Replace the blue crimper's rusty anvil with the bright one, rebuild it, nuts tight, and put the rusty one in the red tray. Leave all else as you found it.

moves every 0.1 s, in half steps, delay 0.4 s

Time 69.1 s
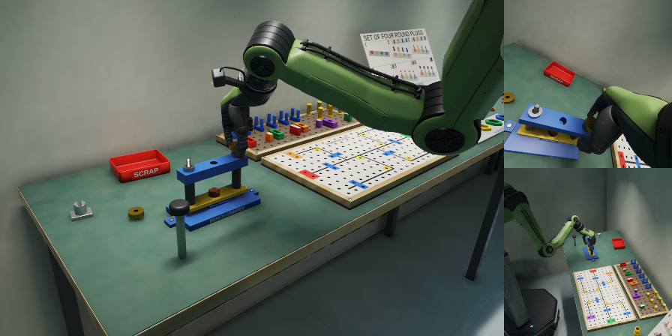C525 R492569431500600500460500592026t515520624i514580625m506543574r490540566e573542397

R482502559501518496500i499501500
R456500525499500501500i499504500
R457498497500488503500
R468496482500482503500
R482498468501480501500
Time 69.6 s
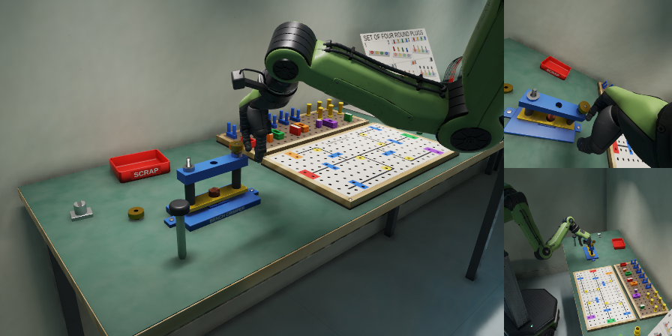C525 R501569430501600500469500595022t515520624i516570625m506543574r490540566e579541398

R500498457500482500500i501494500
R534500450500492503500i501492500
R561500455499506504500i500489499
R556502509500522497500i499487499
R525500562502528491500i498495499
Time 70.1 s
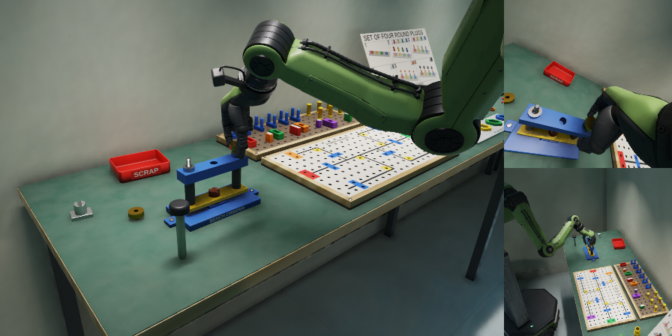C525 R492569431500600500461500592027t515520624i514580625m506543574r490540566e573542397

R482502559i499501500
R455502527499500501500i499503500
R457498497499490504500i499503500
R468494482500482503500i501501500
R482496468501478501500i501497500
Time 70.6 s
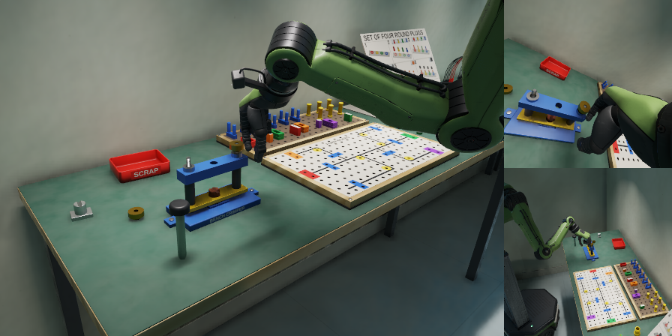C525 R501569430501600501469500595022t515520624i516570625m506543574r490540566e580541398

R500500457500482500500i502494500
R535500448497494503500i501492500
R563500456499506504500i501489499
R556502509500520497500i499488499
R522502562502528491500i498495499
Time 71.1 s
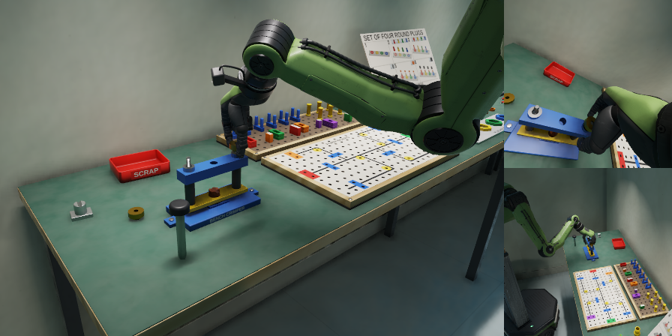C525 R492569431500600500461500592027t515520624i514580625m506543574r490540566e573542397

R481502561i499501500
R458500527499500501500i499503500
R457498497499488504500
R469496481500482503500i500499500
R485498468500480500500
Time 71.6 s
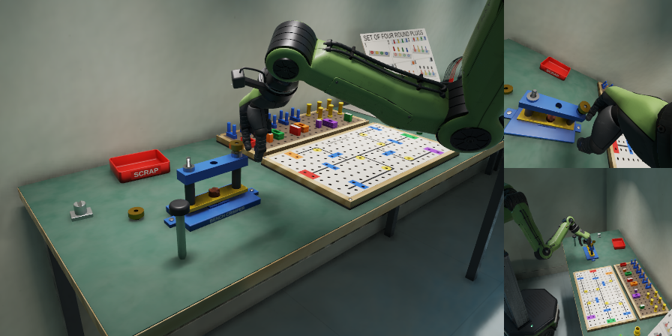C525 R501569430501600500469500595022t515520624i516570625m506543574r490540566e579541398

R498500460500480500500i500494500
R501500463500484500500i500493500
R496500478500488500500
R484500512500500500500i500498500
R481500542500514500500i500501500
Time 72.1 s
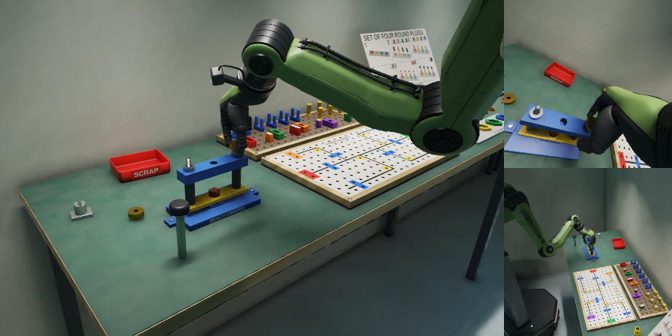C525 R492569430500600500461500592026t515520624i515578625m506543574r490540566e572542397

R503500551500524500500
R527500542500528500500
R528498522501520501500
R513498506
hold
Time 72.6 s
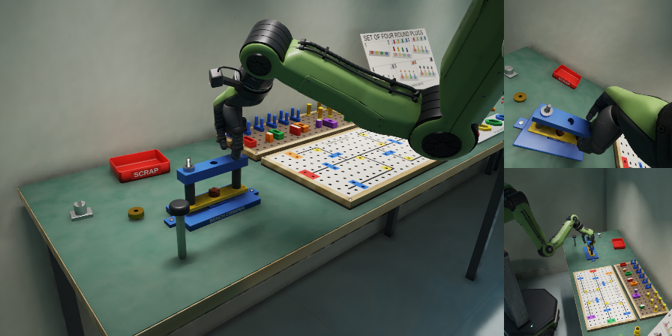C525 R489569430500600500457500590023t515520624i515573626m506543574r490540566e570543396

hold
hold
hold
R518498497500508500500
R531498495500512500500
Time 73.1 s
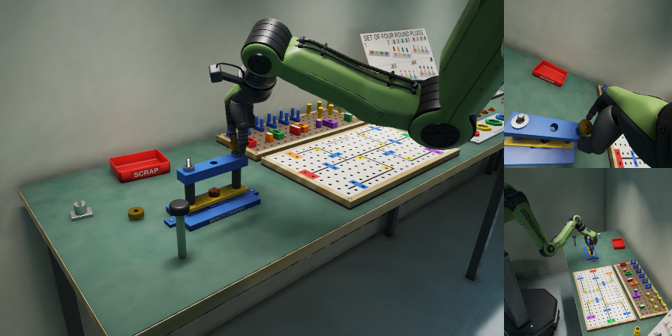C525 R493569436500600500470500596023t515520624i515574626m506543574r490540566e572541399

R515498492500502500500
R491500486500490500500
R473500482500482500500
R470500479500478500500
R482500468499480499500
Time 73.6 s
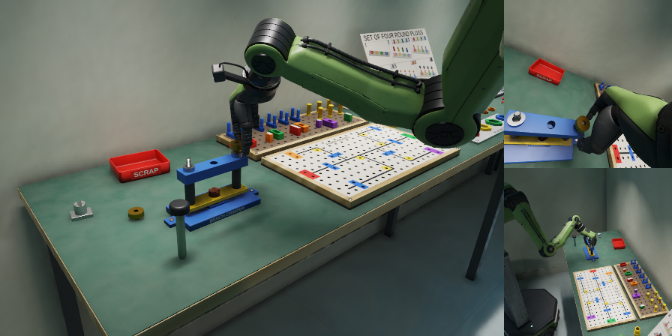C525 R497569435499600500475500597023t515520624i515574626m506543574r490540566e575540400

R503500457499484499500i500494499
R537502452499494501500i500493499
R561502461497506503500
R552502514500520497500i498497499
R517502563502528491500i499500500
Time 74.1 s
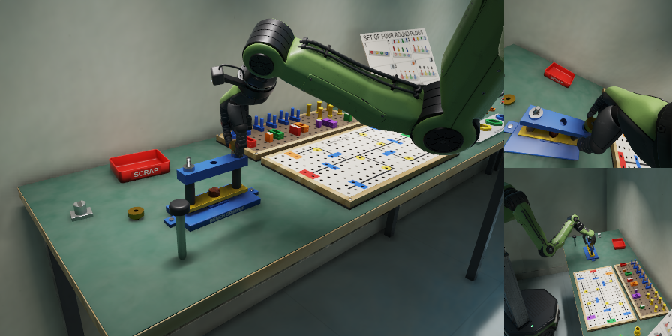C525 R492568430500600500461500592026t515520624i515578626m506543574r490540566e573542397

R478502558500518494500i500502500
R456500528499502501500i500502501
R459498501500488503500
R469498483500480503500
R485500468501480501500
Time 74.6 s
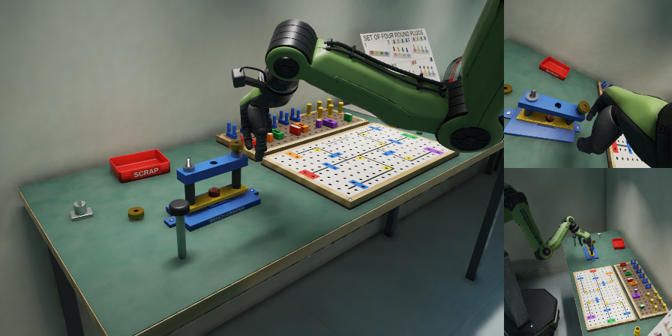C525 R501569430501600500469500595022t515520624i515572625m506543574r490540566e579541398

R498500460500482500500i500494499
R499500465500484500500i500493499
R496500478500488500500i500493499
R485500511500500500500i500498500
R481502542500514500500i500501500
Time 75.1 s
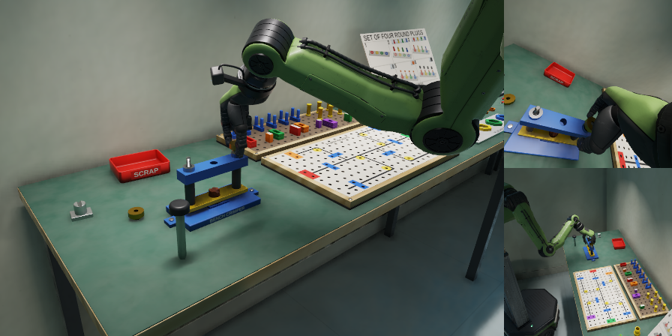C525 R492569430500600500461500592026t515520624i515579626m506543574r490540566e572542397

R503502551500524500500
R527500542500528500500
R527498524500520500500
hold
hold
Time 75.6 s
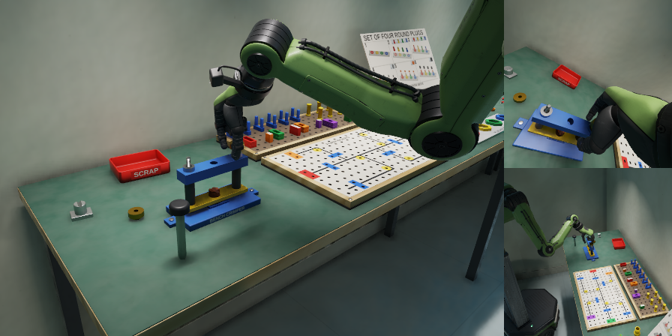C525 R489569430500600500458500591023t515520624i515572625m506543574r490540566e570543396

hold
hold
hold
R501500499t500503500i500497500
Rt500504500i500496500
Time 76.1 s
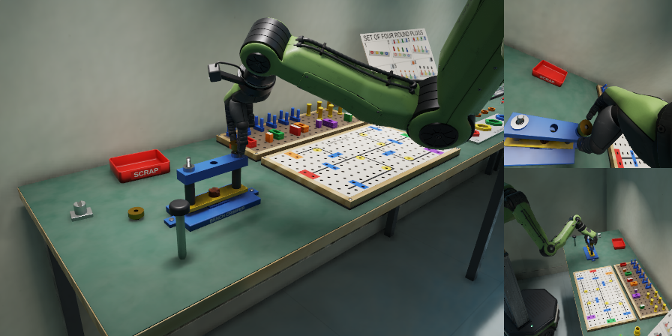C525 R493569436500600500471500596023t515520624i515574625m506543574r490540566e571541399

Rt500504500
Rt500504500i500496500
R500500500t500503500i500496500
Rt500503500i500496500
Rt500503500i500496500
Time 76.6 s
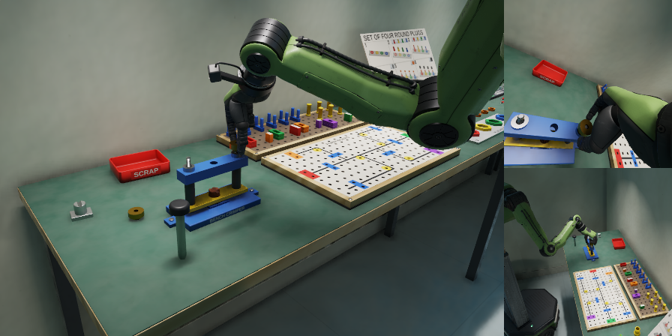C525 R493569436500600500471500596020t515522624i515572625m506543574r490540566e572541399

Rt500504500i500496500
R499496499t500502499i500498499
R499490499t501507498i501493498m500500498r500500498
R500480500500504500500t501512497i501487496m500500497r500500497
R500472503500508500500t501513497
R498474509500508500500t501513497i501487497m500500497r500500497
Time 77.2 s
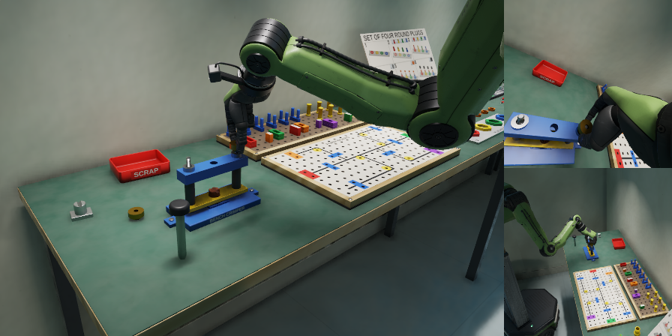C525 R493569436500600500471500596014t515527624i516567626m506543574r490540566e572541399

R493482517500508500500m500500497r500500497
R486494533500510500500m500500497
R479504545500510500500i502487496m500500497r500500497
R479516545
R481528542m500500497r500501497
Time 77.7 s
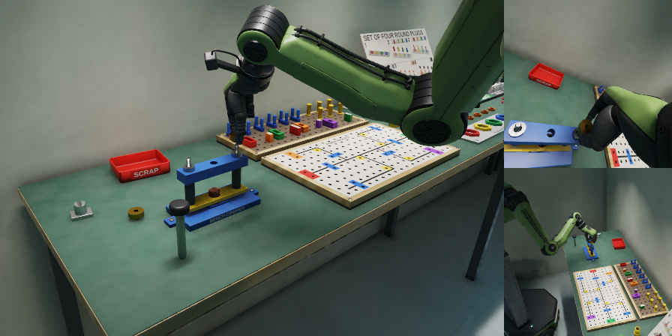C525 R493564436500600500475500597012t515528624i515566625m506543571r490540563e569540401

R480546547500498500500
R478562552501494501500m500500497r500501498
R477572557501490501500
R477576557501488501500
R478574552501488501500m500501499r500501499
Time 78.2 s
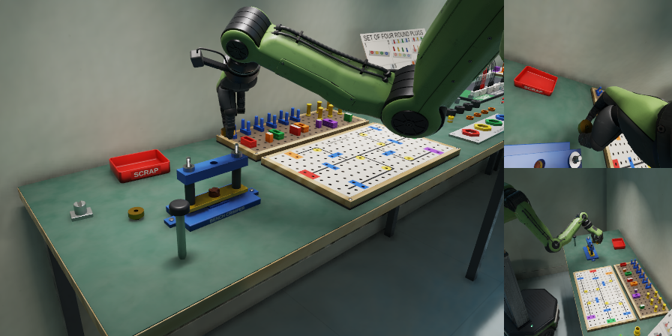C525 R488567447500600500481500598012t515528624i515565625m506544567r490541558e562538404

R480568547501490501500
R488558532500490500500
R494548516500490500500
R499532507501492501500
R500516503
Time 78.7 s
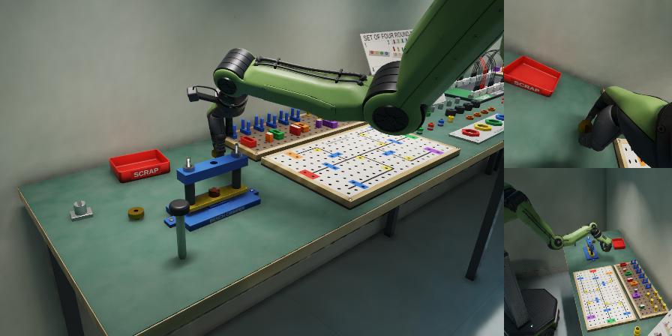C525 R481586462500600500473500596012t515528624i515565625m506544564r490542556e555537404

hold
hold
Rt500513496r500501500
hold
Rt500510498i502490498
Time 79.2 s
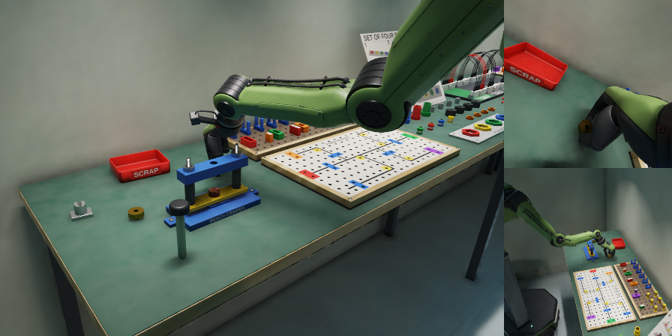C525 R479597467500600500466500594012t515528624i515565625m506545563r490542556e549536403

Rt500503499i500497499r500499500
Rt501499500i500501500r500499500
Rt501498500i500502500
Rt500497500i500503500
Rt500496500i500504500
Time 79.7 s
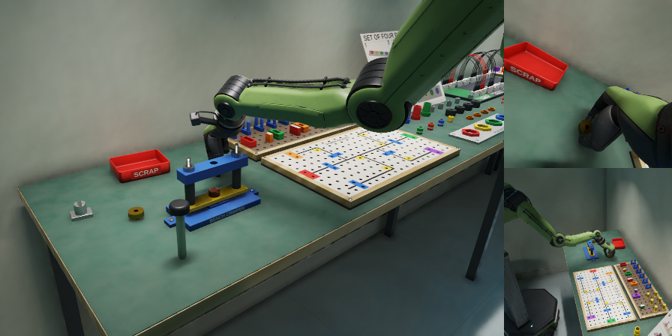C525 R479597466500600500466500594013t515527624i515565625m506545563r490543556e550536403

Rt500496500i500505500m500499505r500499504
Rm500500506r500498506
Rm500500507r500498508
Rm500500506
Rm500499505r500500504
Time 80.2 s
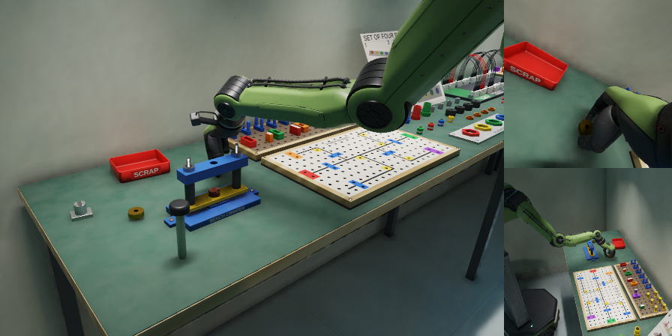C525 R480597467500600500466500594019t515523624i515570625m506545563r490542556e550536403

hold
Rm500500502r500500502
hold
hold
R500490500500502500500
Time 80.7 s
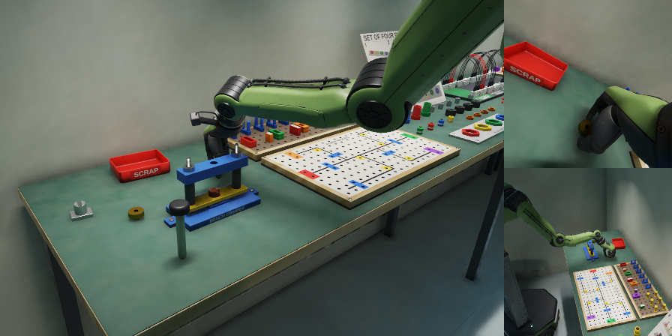C525 R480597467500600500466500594022t515521624i515573625m506543573r490540565e550536403

R501480499500504500500
R501476499500504500500
R500478500500504500500
hold
R499496499
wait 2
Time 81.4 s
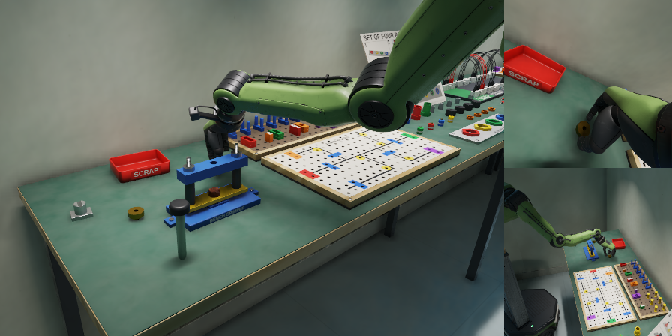C525 R480594466500600500468500595022t515521624i515573625m506543574r490540566e550536404

hold
R500500500t500496501i500505501m500500504
Rt500486502i502515502m499505523
Rt500475501i505525501m498528544
Rt500472498i506527498m499552545
Rt500479497i507518497m499556528
Rm502539508
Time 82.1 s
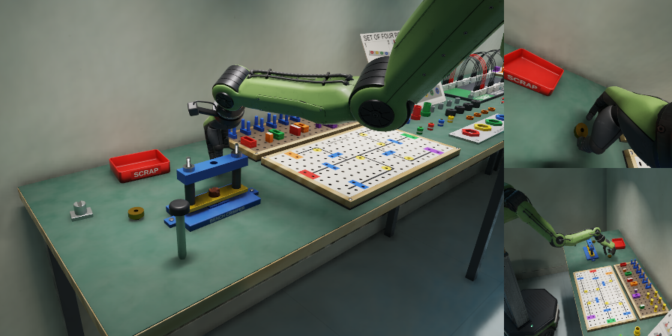C525 R480592466500600500469500595023t515521624i515574625m506543575r490540566e551535404

Rm502518500
hold
hold
R500496500t500503501i500499500m500499500
R500484497500502500500t500514501i500491501m500490500
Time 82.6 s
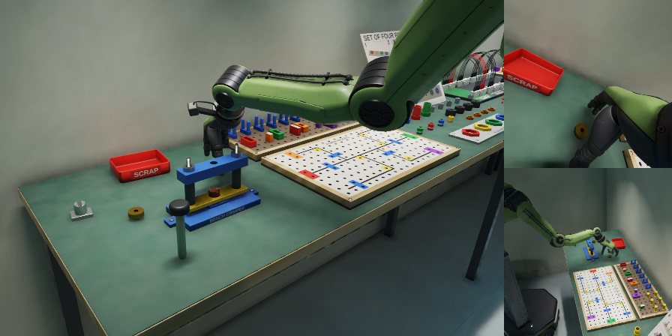C525 R480592466500600500469500595096t515489623i523605625m505600626r490540566e551535404

R502468491500504500500t500516501i500487501m500487500
R503448476501506499500i500487500m500488500
R505432459t500510500i500489500m500488500
R505424449500502497500t500513500i500489500m500488500
R506426444500500497500t500508500i500488500m500488500
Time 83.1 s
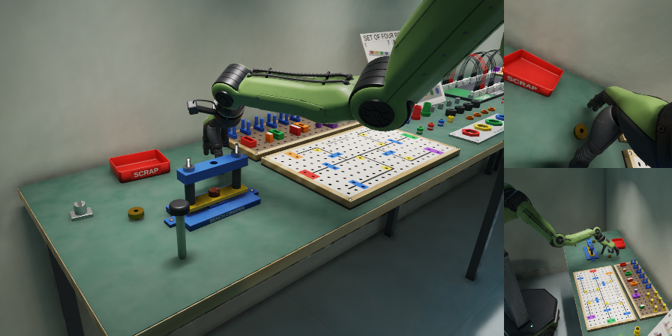C525 R479591466500600500470500595096t515492624i524602625m506603625r490540566e551535404

R504442445500496497500t500505500i500496500m500495500
R504464445500490497500t500503500i500495500m500495500
R504486435500480497500t500504500m500498500
R508502424501474496500t501521497i499488499m500489498r500500498
R508510422500470497500t500505500i500497500m500497500r500500499
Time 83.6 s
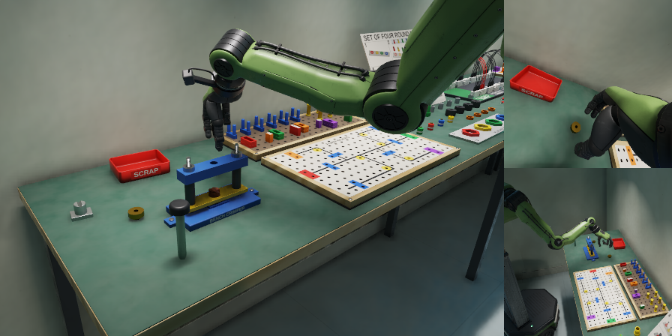C525 R481573456501600501472499596055t515513624i524582626m506583625r490540566e556537404

R505512425500470497500t500497500i500501500m500500501r500500501
R504510442500474497500m500504501r500500501
R502508459501482499500
R500506479500492500500
hold
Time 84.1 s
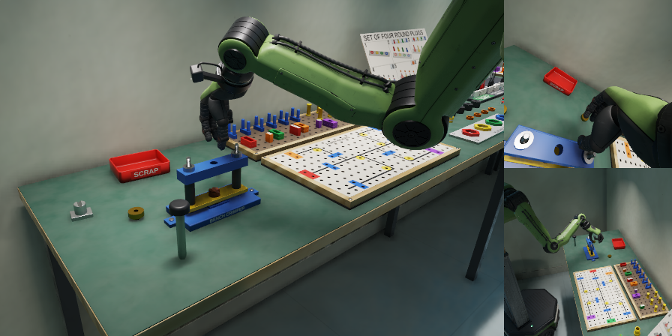C525 R483569438503600502454500589032t516526623i523572625m506573624r490540565e563541398

hold
R499500499500500500500
hold
hold
hold
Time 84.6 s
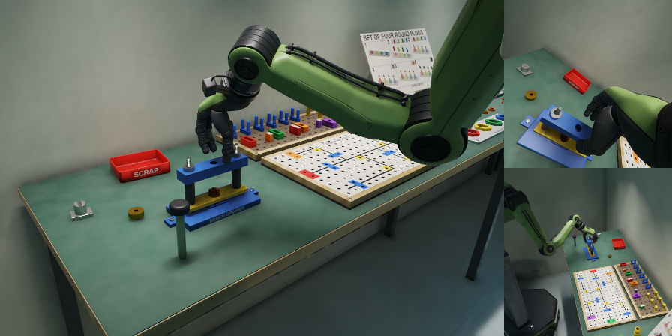C525 R484571428504600503442500582046t515516624i523577625m506577625r490540566e566544393

R493512493500494500500t500506500i500495500m500495500
R488522489500488500500
R491526492500490500500i500495500m500495500
R497522497t500504500i500495500m500495500
R500512500500498500500t500504500i500495500m500495500
R500504500i500495500m500495500
Rt500504500i500495500m500495500
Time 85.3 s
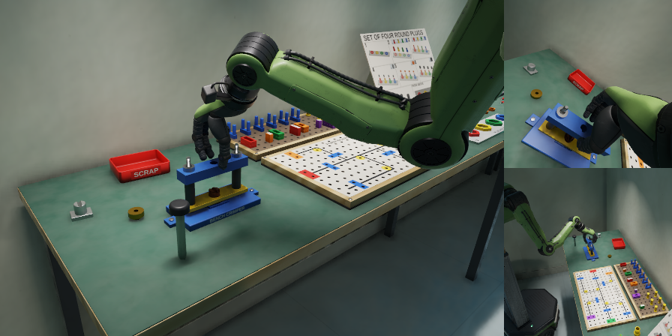C525 R482574427504600503438500578037t515521624i523573625m506573625r490540566e566545391

Rt500503499i500498499m500498499
Rt501511497i499495498m500496498r500500498
Rt502518495i499492498m500492497r500500497
Rt502519495i499491498m500492497
Rt501519495i499490498m499491497r500500497
R499494499r500500497
R499490499
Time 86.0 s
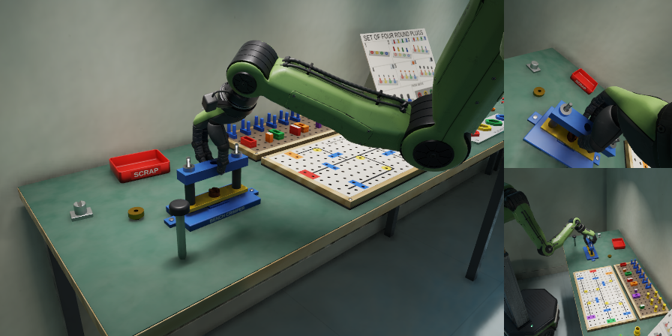C525 R482576427504600503437500578029t515524624i524568625m506568625r490540566e567546390

R499486499m500490497r500500497
R500486500
R500486500i499490497r500501497
R499484499500500500500
R499484499
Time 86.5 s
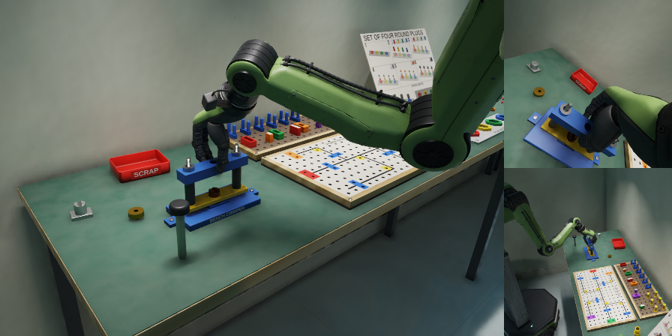C525 R482576427504600503437500578027t515526624i523567625m506568625r490540561e566546390

R499484499501500499500t502519495r500501498
R501486499
R501486499
R500486497r500501499
R499486499501500501500
